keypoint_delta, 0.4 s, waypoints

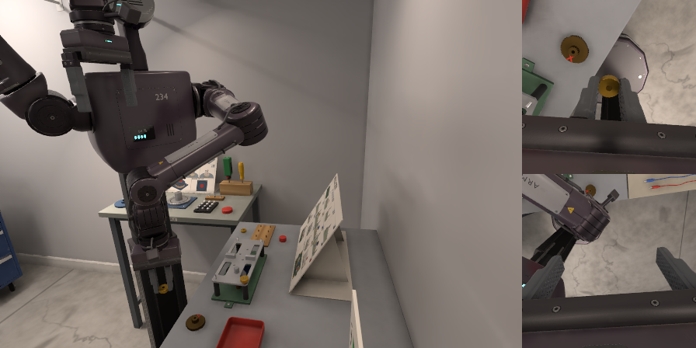R -293 16 562, 0 100 0, -26 0 -96, 110. L -280 484 614, 0 100 0, -97 0 -24, 23. Base. Camera 622, -2 30 95, 100 5 0

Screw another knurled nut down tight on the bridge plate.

R500500500500500500500500500 L500500500522500505478500494 B495482585
